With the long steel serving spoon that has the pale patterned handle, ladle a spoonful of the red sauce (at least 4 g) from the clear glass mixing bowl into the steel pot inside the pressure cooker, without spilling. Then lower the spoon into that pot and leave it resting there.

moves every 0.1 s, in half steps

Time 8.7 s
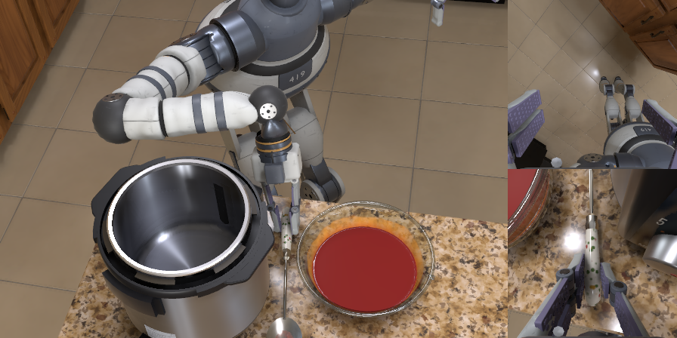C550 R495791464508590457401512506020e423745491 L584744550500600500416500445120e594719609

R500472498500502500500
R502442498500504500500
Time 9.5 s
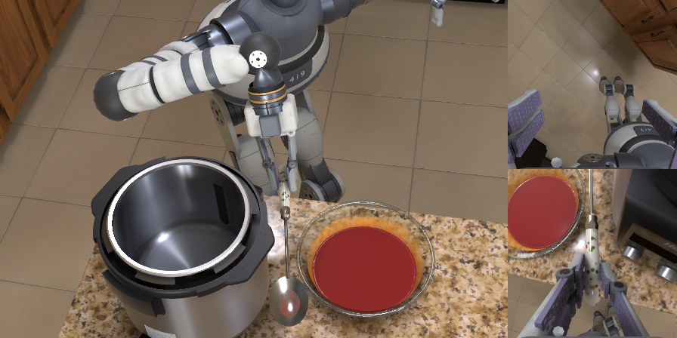C550 R495763469512590457401513498020e425735496 L584744550500600500416500445120e594719609

R493494552500466502500
R495500550502464500500
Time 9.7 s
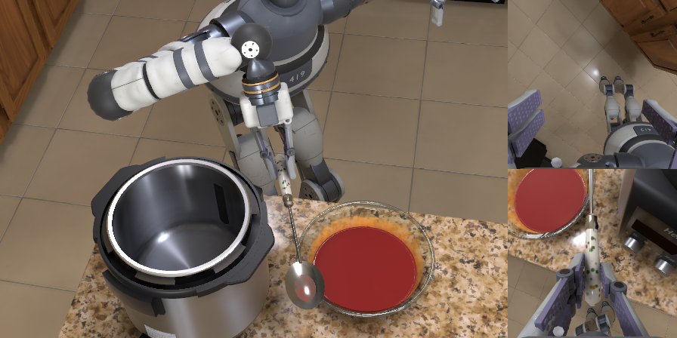C550 R494763475517589459402512486020e422736497 L584744550500600500416500445120e594719609

R494502546502464500500
R496502540502464500500
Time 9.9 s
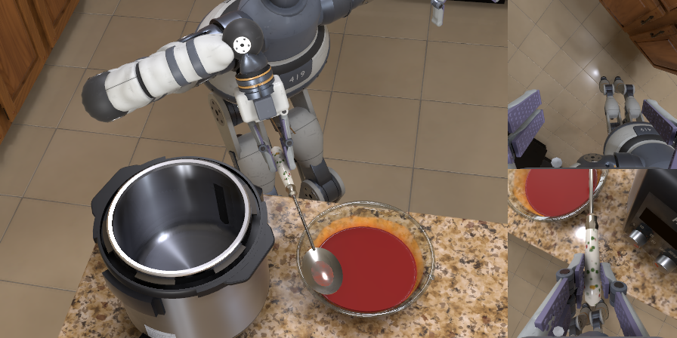C550 R493763480522590462405512473020e419737497 L584744550500600500416500445120e594719609

R499502535502464500500
R500502529502464500500
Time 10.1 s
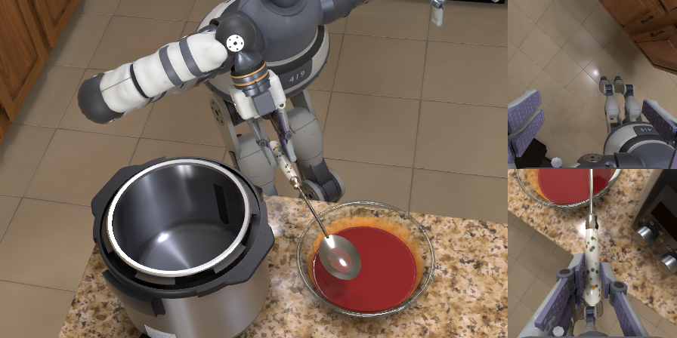C550 R493763483527590466409512460020e417739498 L584744550500600500416500445120e594719609

R502502521500468500500
R503500513500476500500
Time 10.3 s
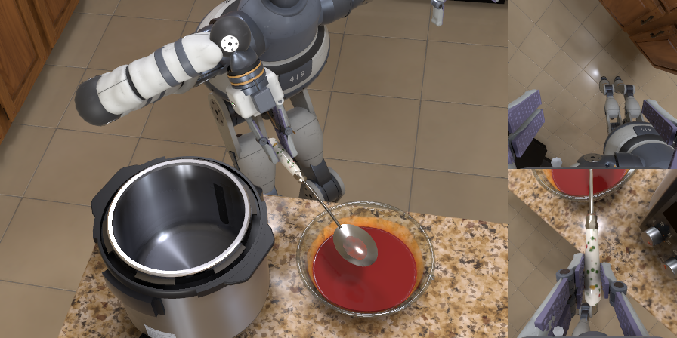C550 R494763485531590469414512450020e415740498 L584744550500600500416500445120e594719609

R502500509500486500500
R502500502500494500500
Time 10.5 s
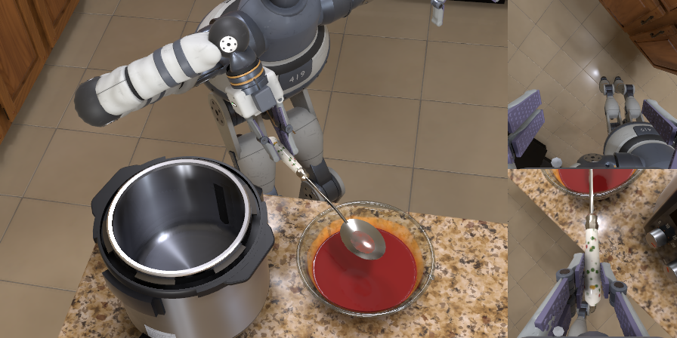C550 R494763486532590470416512447020e415740498 L584744550500600500416500445120e594719609

hold
R500500500
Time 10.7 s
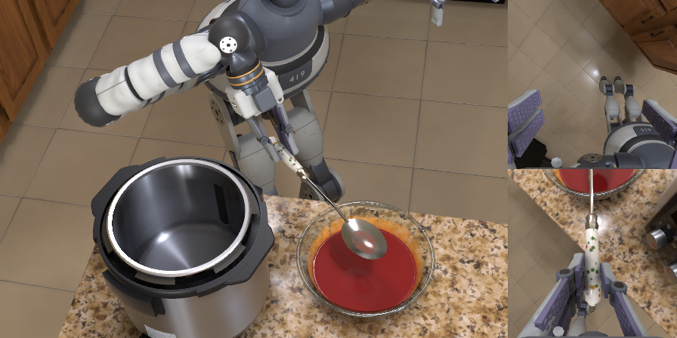C550 R494764486532590471416512446020e415741498 L584744550500600500416500445120e594719609

hold
hold
R500496500504500501500
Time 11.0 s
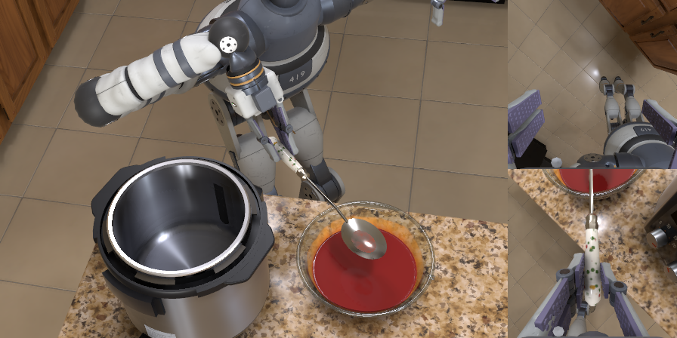C550 R494764486532590471416512446020e415741498 L584744550500600500416500445120e594719609

R500490498509500506500
R501482494516500512500
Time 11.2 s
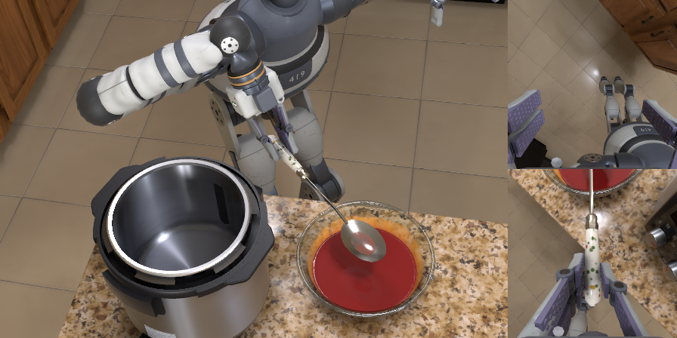C550 R494762485529592475416512447020e416740497 L584744550500600500416500445120e594719609

R504476491523500515500
R507476485527500518500
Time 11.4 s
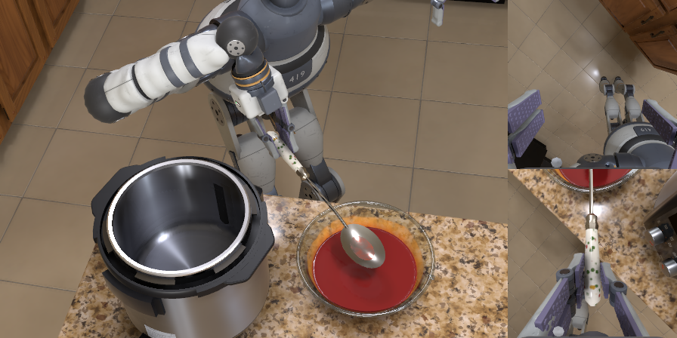C550 R494759484523596485416513448020e420737497 L584744550500600500416500445120e594719609

R510480480524500520500
R516496471521500517500
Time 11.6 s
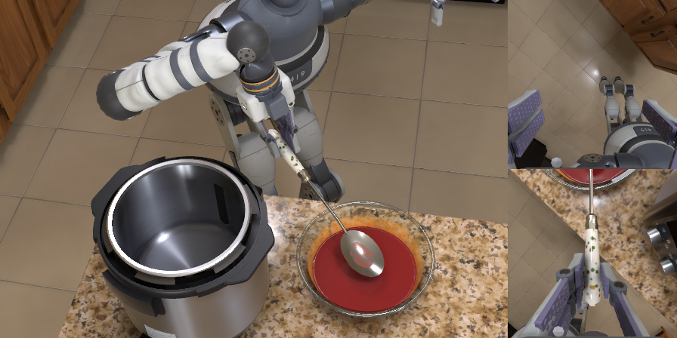C550 R495758482516599495415512449020e426735495 L584744550500600500416500445120e594719609

R521510468519500514500
R521518470512500511500
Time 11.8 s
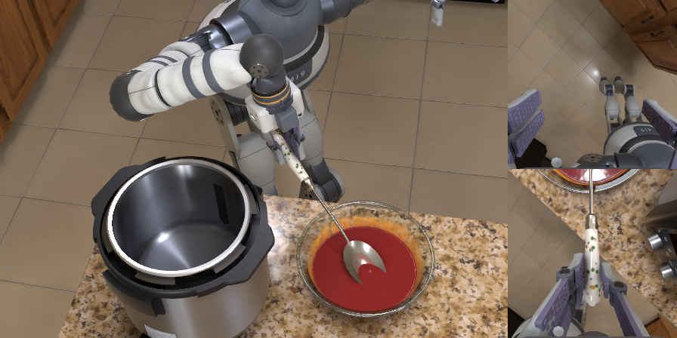C550 R498759478511599503414511450020e433734494 L584744550500600500416500445120e594719609

R515516477507500506500
R509510488
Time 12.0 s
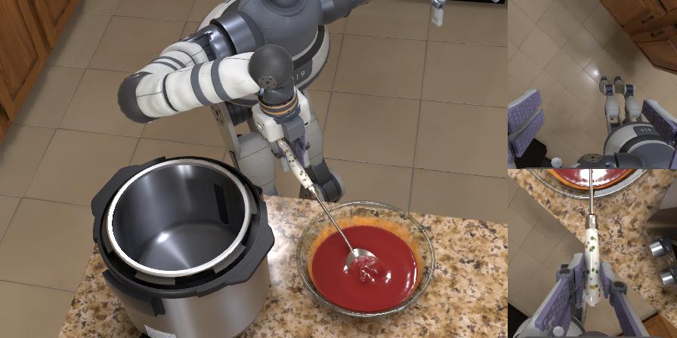C550 R499761476510599505414511450020e436734493 L584744550500600500416500445120e594719609

R503506495498502500500
R501520496484502490500
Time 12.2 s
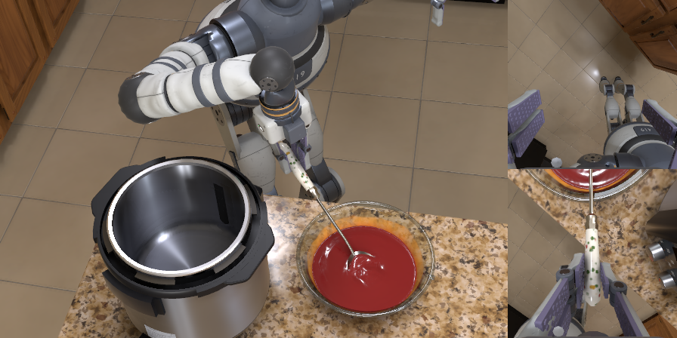C550 R499762476510599503414510450020e436734492 L584744550500600500416500445120e594719609

R501538496468500479500
R498546500456500468500
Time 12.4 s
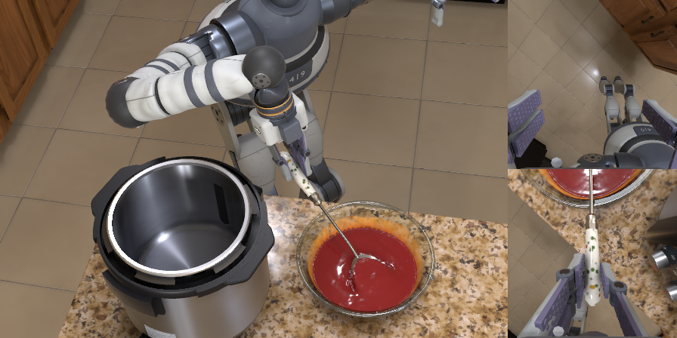C550 R500766475519597488415510449020e430737493 L584744550500600500416500445120e594719609

R495544505454500466500
R496534507465498474500
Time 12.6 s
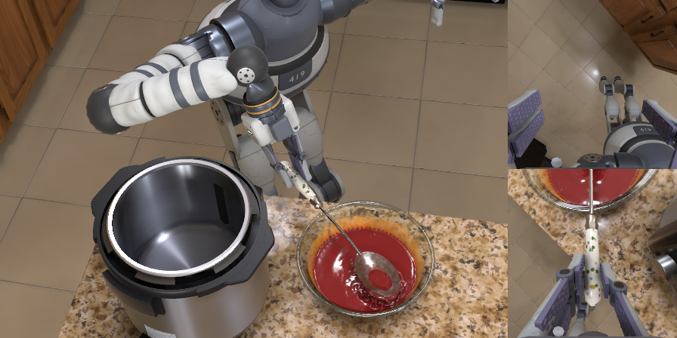C550 R499771476531591472416512447020e420742494 L584744550500600500416500445120e594719609

R499520506479498483500
hold
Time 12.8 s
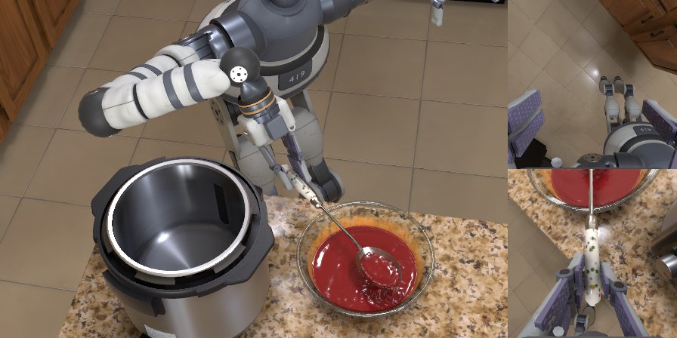C550 R499773476535587466417512446020e416745495 L584744550500600500416500445120e594719609

R500502500498500498500
hold
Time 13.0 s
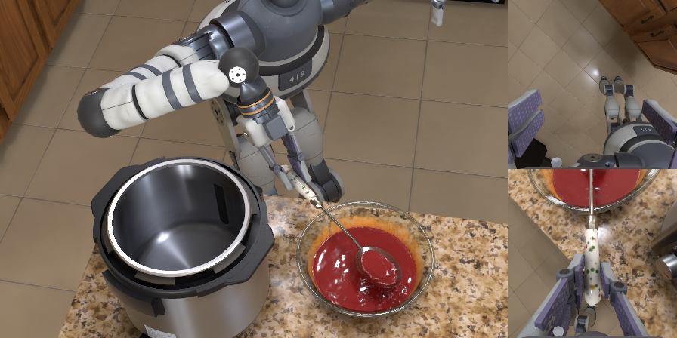C550 R499773476535587467417513446020e415745495 L584744550500600500416500445120e594719609

hold
R500466502502500500500
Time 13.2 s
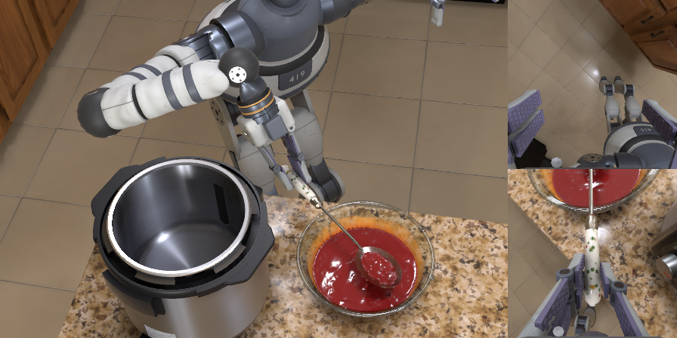C550 R499772476535588467417513446020e415745495 L584744550500600500416500445120e594719609

R500424500503500503500
R500376498503500503500
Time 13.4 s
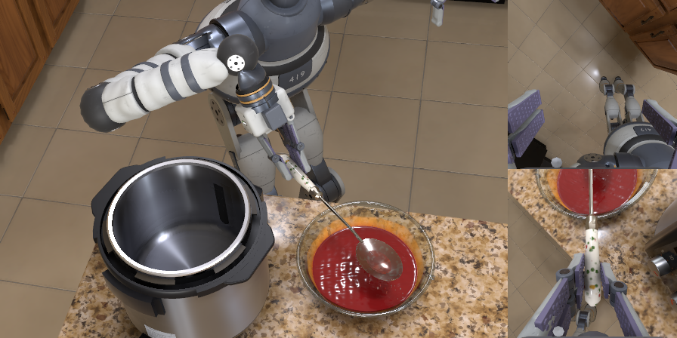C550 R499762476534589469417513446020e417742496 L584744550500600500416500445120e594719609

R498346502502502502500
R483332515500510500500
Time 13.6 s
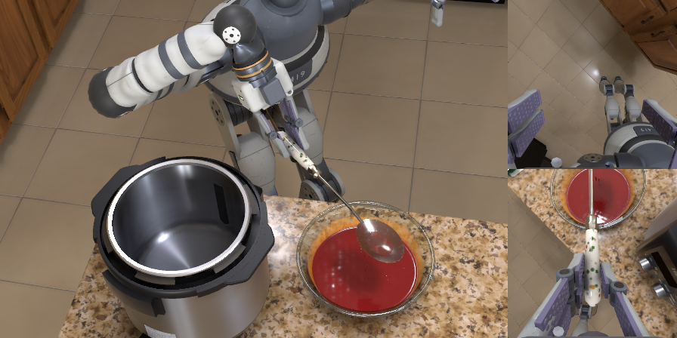C550 R499750476533590470417513447020e423734497 L584744550500600500416500445120e594719609

R461336531496524499500e526408559
R424366549496544501500e487408589
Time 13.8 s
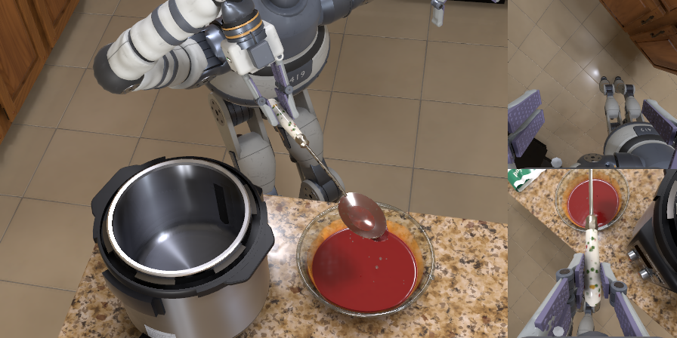C550 R493729480529590467411513456020e426725502 L584744550500600500416500445120e594719609

R393404561496562501500e458428601
R375450557496574499500e439460593
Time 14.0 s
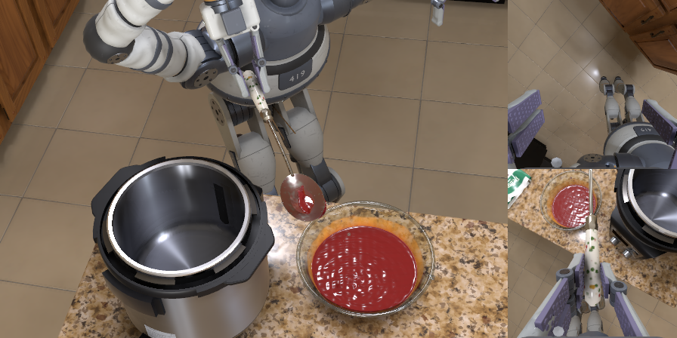C550 R481720487520589460403513479020e422717513 L584744550500600500416500445120e594718609

R377490541498576500500e432482590
R401518522500562500500e440496569
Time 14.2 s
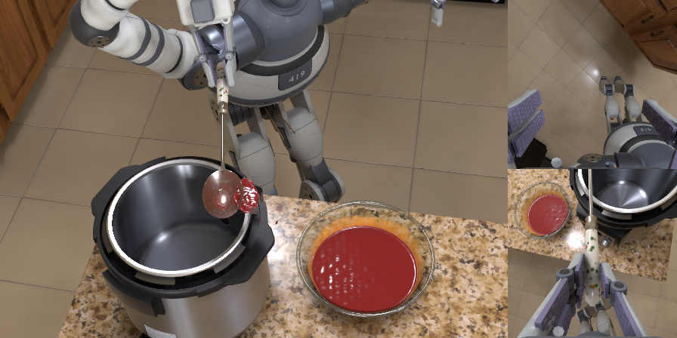C550 R469721491510589455401513505020e415715522 L584744550500600500416500445120e594719609

R428528509502544500500e456506544
R463520500503524497500e476510517
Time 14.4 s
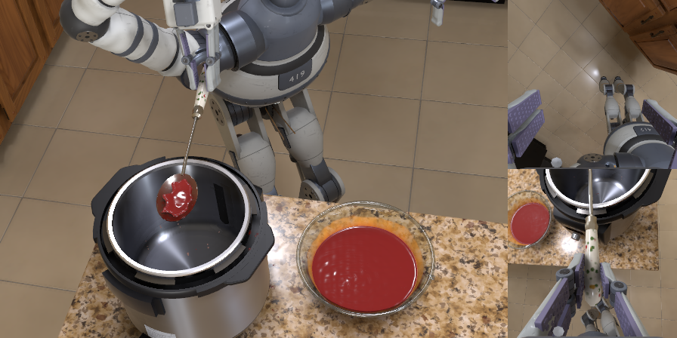C550 R463724491504589455403514519020e410715527 L584744550500600500416500445120e594719609

R486506499506510491500e487508503
R498492498510502482500
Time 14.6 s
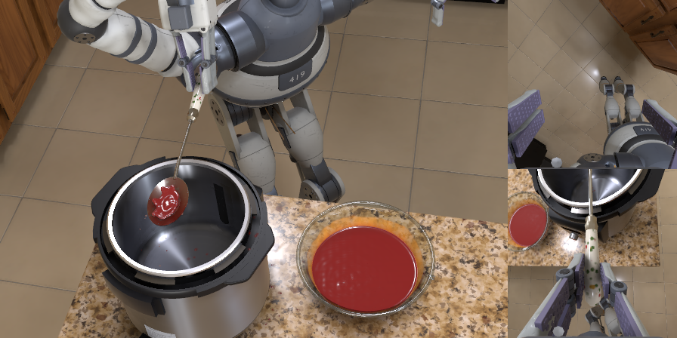C550 R462724491507590457404518521020e409717527 L584744550500600500416500445120e594719609

R501488496512502472500
R501490494513504466500
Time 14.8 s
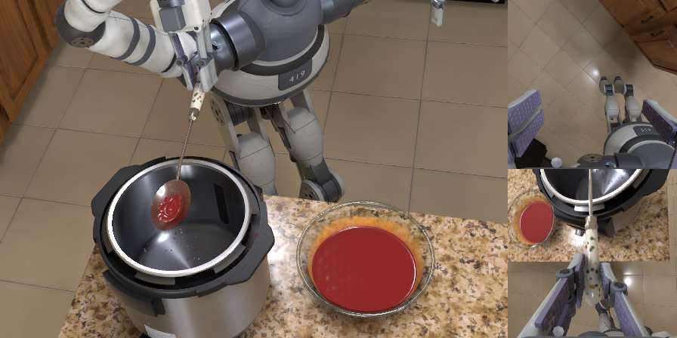C550 R462723491517591462407527523020e407718526 L584744550500600500416500445120e594719609

R500488492514506464500
R500488490516506464500
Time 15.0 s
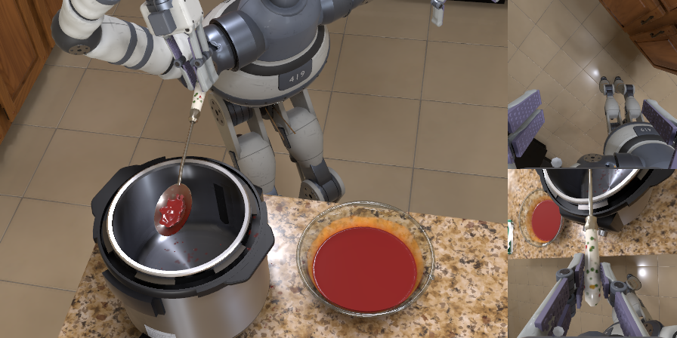C550 R462721490529590467412538527020e405721525 L584744550500600500416500445120e594719609

R501490486515508466500
R499490484515510466500
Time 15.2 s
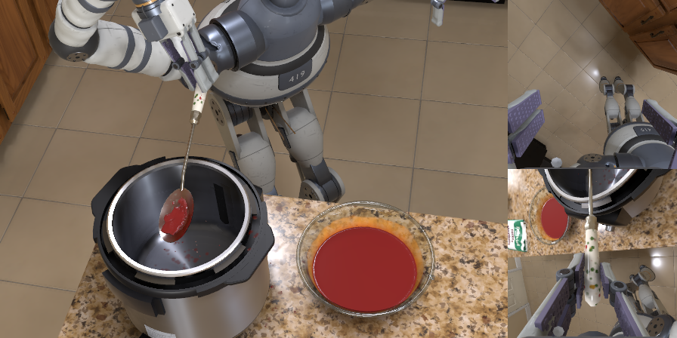C550 R462720488539588471418547532020e404723523 L584744550500600500416500445120e594719609

R499490484515510466500
R500490482515510466500
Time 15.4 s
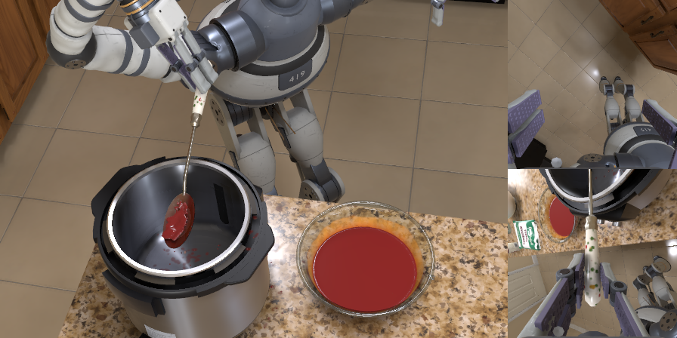C550 R462719487548584475425555538020e402726521 L584744550500600500416500445120e594719609

R498492479515512468500e483526492
R496496479514512472500e485524495
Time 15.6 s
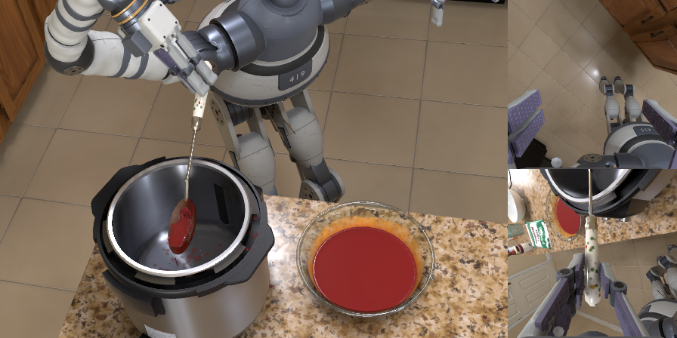C550 R462719484557579477434560545020e400729520 L584744550500600500416500445120e594719609

R496498479513510478500
R497500477513506486500
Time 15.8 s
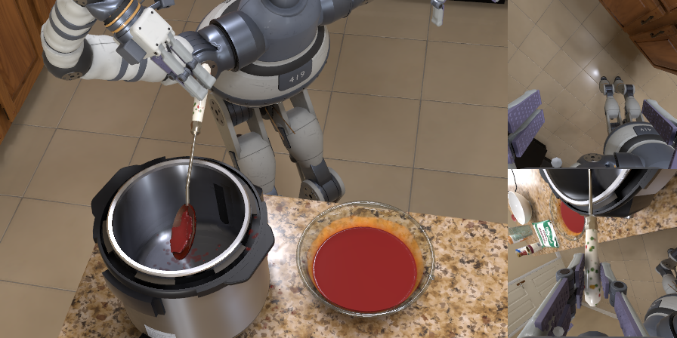C550 R461719482562576479440562550020e399731519 L584744550500600500416500445120e594719609

R497504475511502494500
R496510471513502497500e510506480
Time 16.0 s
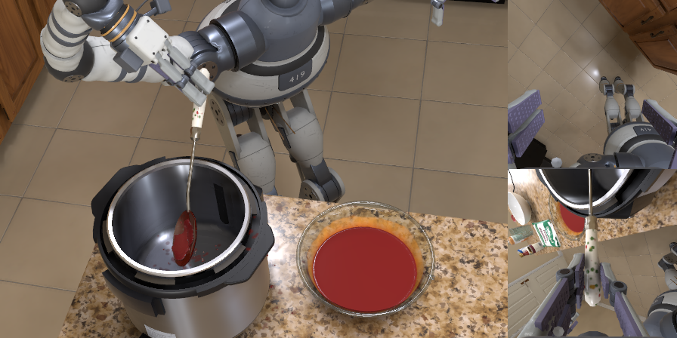C550 R461719480563576482441561552020e400731518 L584744550500600500416500445120e594719609

R493516464513502497500
R490528451517500497500
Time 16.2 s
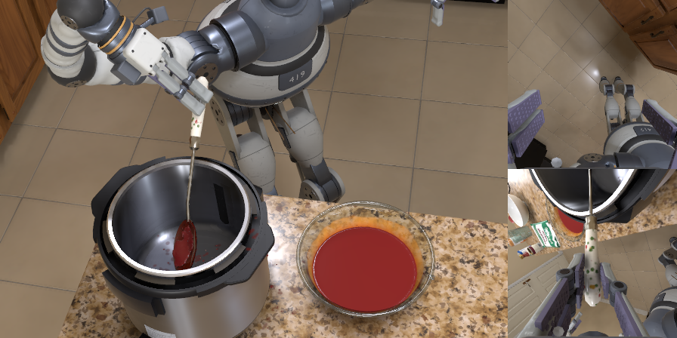C550 R460721475564576487442559556020e401732516 L584744550500600500416500445120e594719609

R489534445519500498500
R491536445517500497500
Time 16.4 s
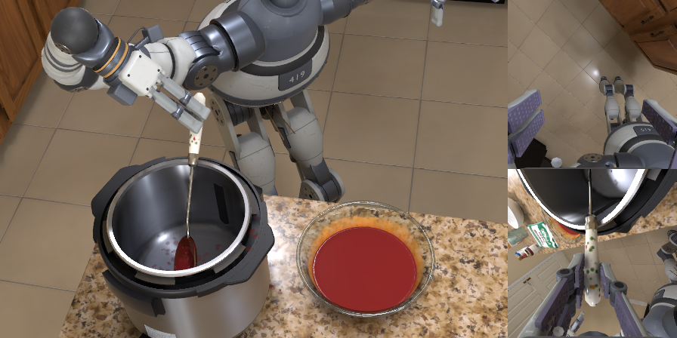C550 R459725469565576493442555560020e403733513 L584744550500600500416500445120e594719609

R492532453513502497500
R493528464511502498500
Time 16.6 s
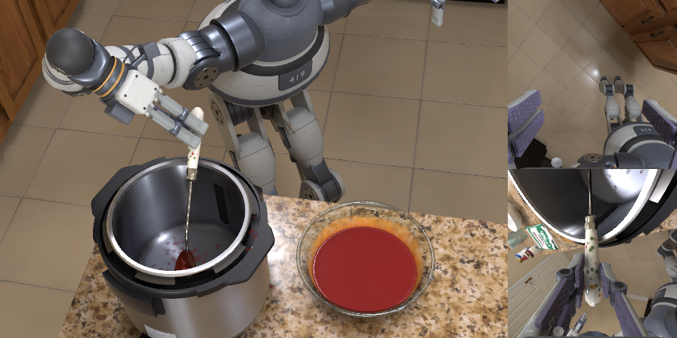C550 R458728464566575496443553563020e404734511 L584744550500600500416500445120e594719609

R495520474508502500500
R497512485504500501500e509506486
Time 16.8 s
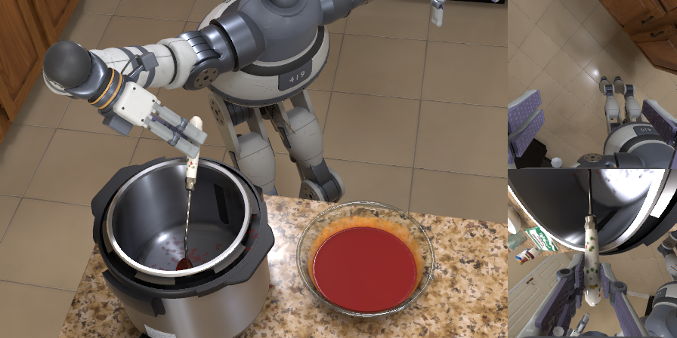C550 R458730462566575498444551565020e405734509 L584744550500600500416500445120e594719609

R500508492
hold
